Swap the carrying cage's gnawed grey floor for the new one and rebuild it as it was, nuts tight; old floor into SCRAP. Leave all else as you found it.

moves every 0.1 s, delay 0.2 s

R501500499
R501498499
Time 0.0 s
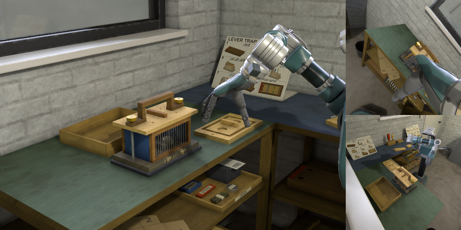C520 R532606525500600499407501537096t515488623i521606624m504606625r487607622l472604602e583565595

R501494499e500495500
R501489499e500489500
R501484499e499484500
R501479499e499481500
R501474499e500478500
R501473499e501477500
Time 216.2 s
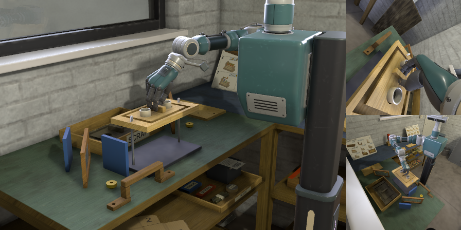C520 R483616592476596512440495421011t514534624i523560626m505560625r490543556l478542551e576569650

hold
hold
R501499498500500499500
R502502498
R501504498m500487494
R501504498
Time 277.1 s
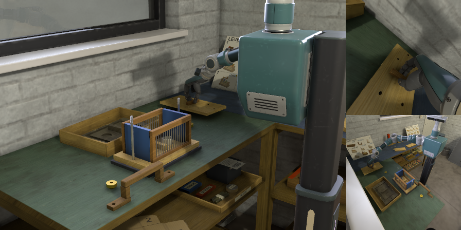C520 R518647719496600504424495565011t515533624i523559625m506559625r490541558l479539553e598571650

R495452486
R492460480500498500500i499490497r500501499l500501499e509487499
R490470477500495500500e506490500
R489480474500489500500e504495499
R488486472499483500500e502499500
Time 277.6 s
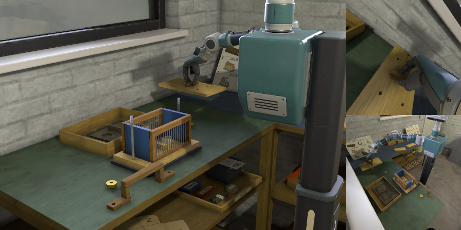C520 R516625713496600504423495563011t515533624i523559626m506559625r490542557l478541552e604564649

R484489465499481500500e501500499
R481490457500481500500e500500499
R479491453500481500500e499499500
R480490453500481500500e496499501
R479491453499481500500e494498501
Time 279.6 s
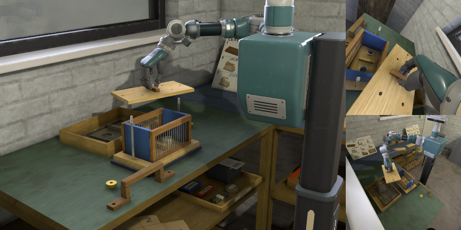C520 R476609629496600497417495445011t515533624i524559626m506559625r490542556l478541551e578560651

R484494465500485500500
R489495472499488500500e475498494
R493498482499493500500
R496501488500497500500
R499503493
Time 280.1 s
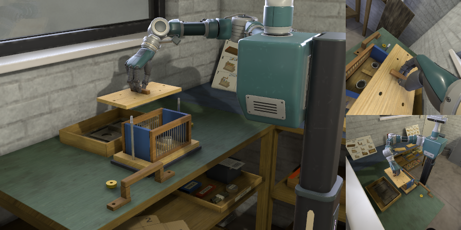C520 R467605609497600495437494423011t515533624i524559626m506559626r490542556l478541551e561560647

hold
hold
hold
hold
hold
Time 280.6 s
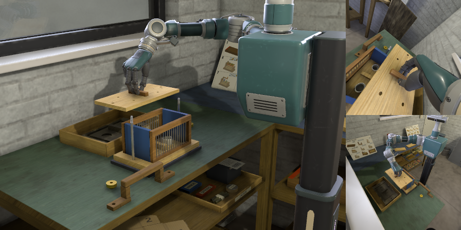C520 R466606607497600495438494422011t515533624i524559626m506559625r490542556l478541551e560560647

R500499499
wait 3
R505499494
R511498489501500501500
R516498485
R519497482501499501500
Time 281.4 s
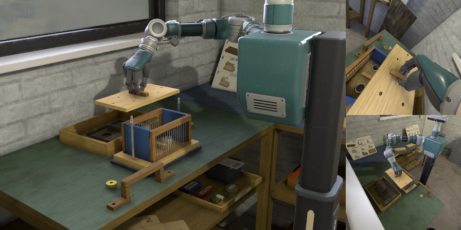C520 R468606605496600496438494422011t515533624i524559626m506559626r490542556l478541551e561560648

R522498479
R523497478501500501500
R521499479e514496503
R518500482501500500500e511494502
R514502487
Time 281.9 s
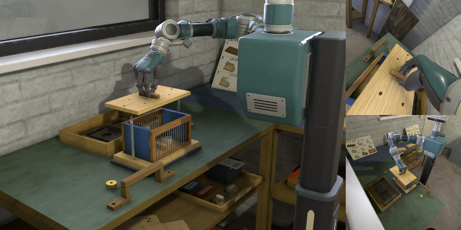C520 R478606596495600497438495422011t515533624i524559626m506559625r490542556l478541551e569559649

R510502490
R505500494
hold
hold
R500499499
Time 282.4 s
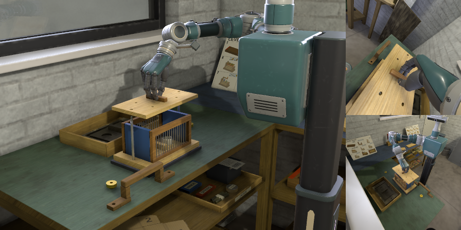C520 R483607592495600498438495422011t515533624i524559626m506559626r490542556l478541551e571558650

R500501499
R500503500501500500500
R500504499
R500504499
R500504498
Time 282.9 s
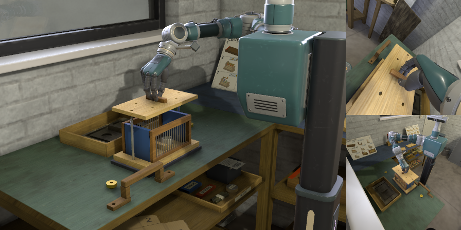C520 R482608593495600498438496422011t515533624i524559626m506559626r490542556l478541551e571559650

R501505499
R501503498
hold
R500499498i498489496r500501499l500501500
hold
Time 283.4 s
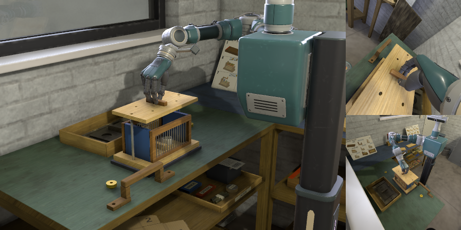C520 R483610592495600498438496422011t515533624i524559626m506559626r490542556l478541551e571560650

hold
R501501499
R501503499
R501504498
R500504498
R500504498
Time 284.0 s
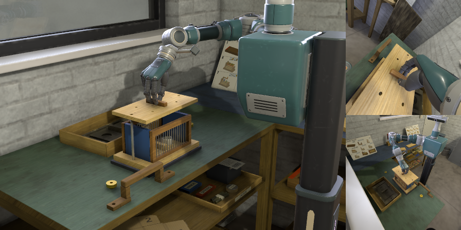C520 R483611593495600498438496422011t515533624i524559626m506559626r490543556l478542551e571560650

R500504499
R501504498
R501505498
R501505498
R500505499
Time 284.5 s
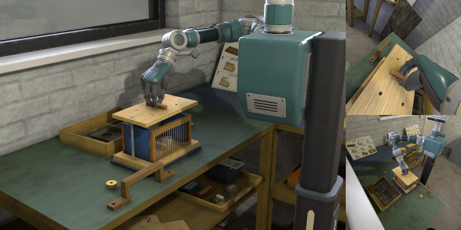C520 R483614592495600498438496422011t515533624i524559626m506559625r490543556l478542551e570562650

R500504499
R500504498
R500504498
R501504498
R501504499
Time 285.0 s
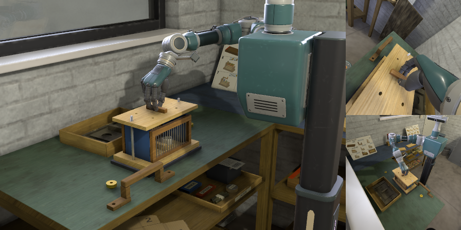C520 R482617592495600498438496422011t515533624i524559626m506559625r490543556l478542551e570563650

R501504499
R500504499
R500504498
R500503498
hold
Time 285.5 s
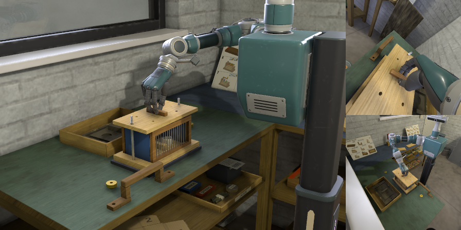C520 R482620593495600498438496422011t515533624i524559626m506559625r490543556l478542551e570564650

hold
R501498498t501517495i498491497m500492496
Rt500507498i499496499m500497499
R500496498t500499500i500501500m500501500
R500495499
R500494499t500499500i500502500m500502500
R501493499t500498500i500502500m500502500
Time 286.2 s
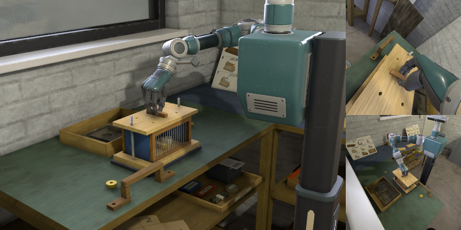C520 R482620592495600498438496422014t515531624i523560626m506560626r490543556l478542551e570564650

R500487498t500496500i500505500m500505500r500500501e501491500
R500481497t500491500i500510500m500510500r500499502l500500503
R500481494500502500500t500486500i500514500m500514500r500498506l501498505
R499486490500506500500i500512500m500512500r500499504l501498506
R498494482500513500500r500497504
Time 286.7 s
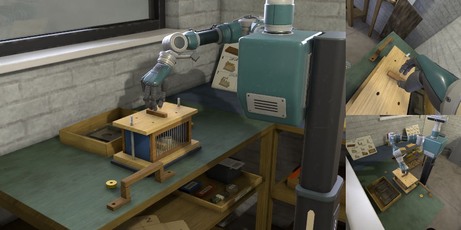C520 R482615592495600498438496422025t514526624i524566626m506566626r490543557l478542552e570561650

R496500473500520500500r500498503
R496504466500524500500r500499503l500500502
R495505462500527500500r500500502e474502494
R495505459499529499500r500500502e465513491
R493505457499532500500r500501502l501499501e453515484
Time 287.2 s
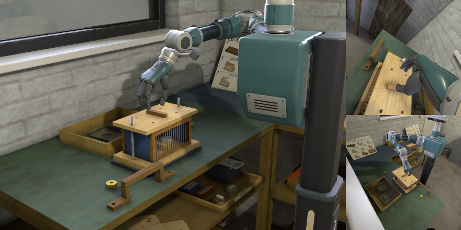C520 R481612581495600500418496443048t514515624i524578626m506578626r490539564l478540559e563556648

R492506455499534500500e443508476
R492506451499537500500
R492506448499539500500
R492507449499540501500
R493508454499539500500
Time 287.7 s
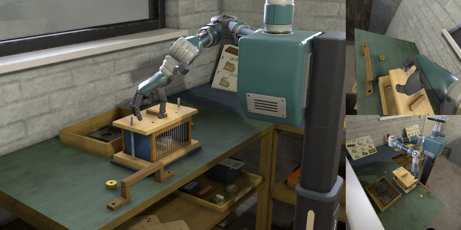C520 R477616559497600501400497499048t514515624i524578626m506578626r490540566l479539560e532561632

R495510463500538500500
R497512472500534500500
R498518476500523500500
R497526478500511500500
R497535482
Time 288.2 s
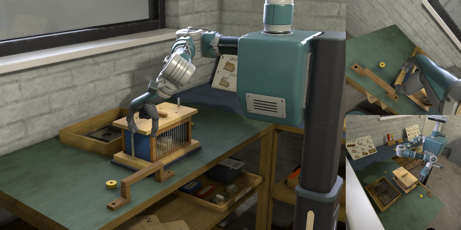C520 R474621540498600501419497559048t514515624i524578626m506578626r490540566l479539560e509570604

R499541487e501538487
R500537493e507545494
R501529498e509538497
R501516500e506520501
R501506500500500500500e503508501
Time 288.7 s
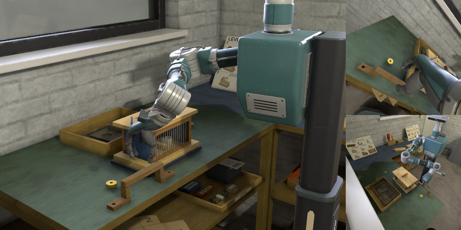C520 R473638533498600502422498563048t514515624i524578626m506578626r490540566l479539560e509588597

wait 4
R501499500
hold
R501500500
hold
hold
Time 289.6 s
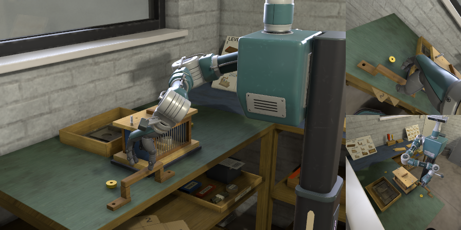C520 R473641533498600502422498563048t514515624i524578626m506578626r490540566l479539560e510590597

hold
R501507499t501505500i500494500m500494500e504510501
R502513499500499500500e508521500
R502517499t500505500i500494500m500495500e509523500
R501515499t500501500i500498500m500499500e508518500
R501509499t500505499i500496499m500497499r500500499l500500499
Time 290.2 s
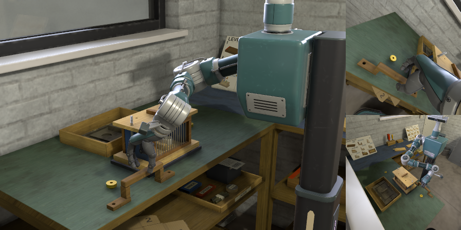C520 R473645533499600501422498562038t515519624i524572626m506572626r490540566l479539560e512596597

Rt500501500i500500499m500499500r499500500l500500499
Rt500504499i500498499m500497499
Rt500500501i500502500m500501500r500500501l500500501
Rt500502500i500499500m500497500
R500500499t500506500i500493500m500492500e502504501
R500501499t500508500m500493500e504509500
Rt500508499i500498500m500498499r500500499l500500499e505510500
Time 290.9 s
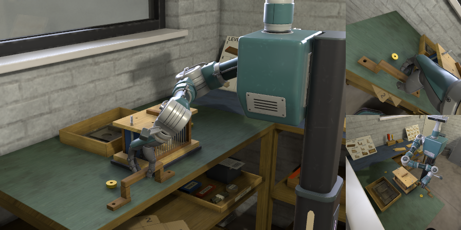C520 R473648533498600501422498562031t515523624i524570625m506569625r490540566l479539560e514599597

Rt501517495i499495498m500494497r500500497l501500497
R501501499t502525491i498489497m500489495
Rt503524491i498487496m500487495r500500497l501500497
Ri499487496m499486495r500500497l501500497
Rt502524491i499487496r500500497
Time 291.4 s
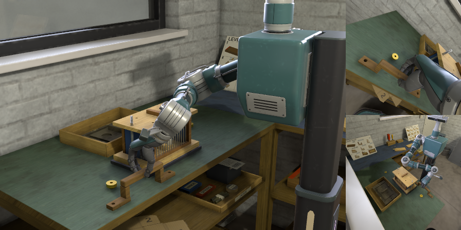C520 R473648533498600501422498562018t515532623i523564625m506564625r490540564l479539557e515601597

Rr500500497l500500498
Rr500500497l500500498
R501499500
R501494500m500488495r500501498l500501498
R500486500
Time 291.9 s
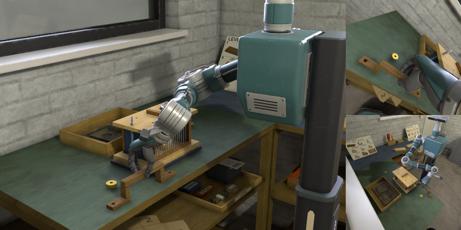C520 R473648533498600501422498562017t515531624i524564625m506563625r490540559l479539554e515601597

R500477499
R501469498r499501499l500501499
R501461498e490479500
R500454499e485461503
R500449499r500501499l500501499e483446504
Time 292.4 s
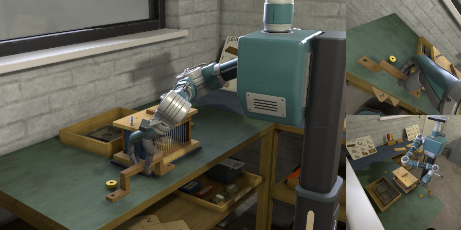C520 R473638533498600501422498562017t515531624i524563625m506563625r490541557l479541552e512596597

R500447500e486440504
R501446501499500499500e491436504
R502447505r500501499
R503451515
R505459527e518427526
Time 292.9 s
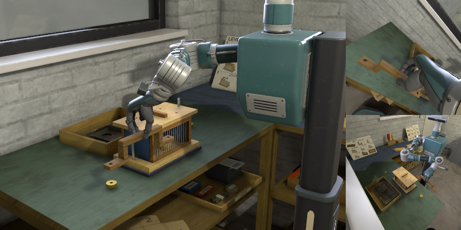C520 R473615533498600501422498562017t515531624i524563625m506563625r490542556l478542551e507573598

R506472539e530414536
R508481548e539432541
R510493550500500500500e538473543
R509497552e538492543
R509500552e539504543
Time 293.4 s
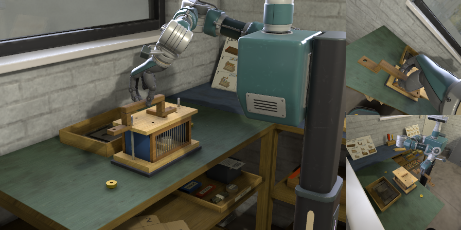C520 R476597551499600501422499562017t515531624i524563625m506563625r490543556l478542551e521540616

R508500551e541507541
R509500550e543507537
R508500548
R508499543
R506500536
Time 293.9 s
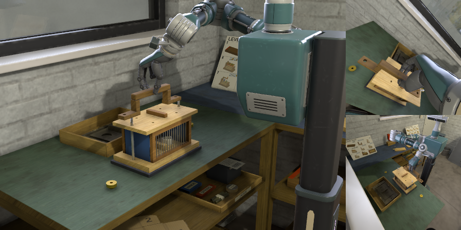C520 R480597578499600501421498562017t515531624i524563625m506563625r490543556l478542551e542542636

R504503525
R502506515501500500500
R501505506
R501502501
hold
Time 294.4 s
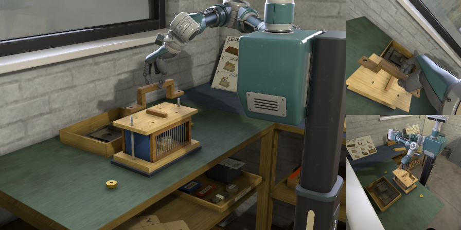C520 R483598593499600501421498562017t515531624i524563625m506563625r490543556l478542551e553546643

hold
hold
hold
R500499497
hold
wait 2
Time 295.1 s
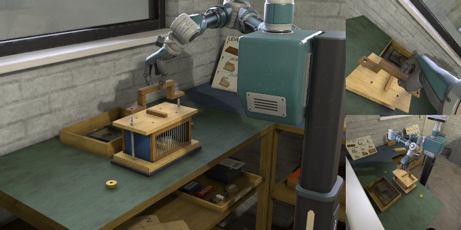C520 R483599592498600501422498562017t515531624i524563625m506563625r490543556l478542551e553546643

hold
R500502499
R499504499501500500500
R499505499
R499505499501499499500
R500506499
R501506499
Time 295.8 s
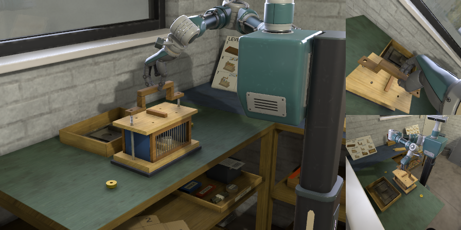C520 R482600593498600502422498562017t515531624i524563625m506563625r490543556l478542551e552547643

R501505498
R500505498
R500505498
R500505498e501501501
R501505498e501500500
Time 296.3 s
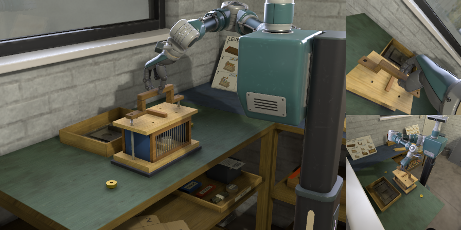C520 R482603593499600502421498561017t515531624i524563625m506563625r490543556l478542551e552549643

R501505498
R501505499
R500505499
R500506499
R500506498
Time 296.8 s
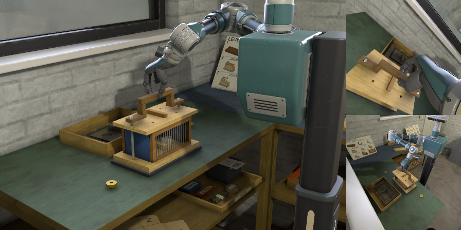C520 R482606593499600502421498561017t515531624i524563625m506563625r490543556l478542551e552550643

R501506498
R500505498
R501504499
R501503499
hold
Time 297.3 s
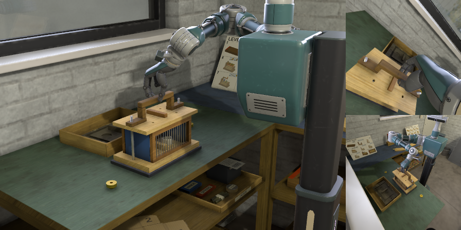C520 R482609593499600502421498561017t515531624i524563625m506563625r490543556l478542551e551551643

R500499499500500500500
hold
hold
R501500498
hold
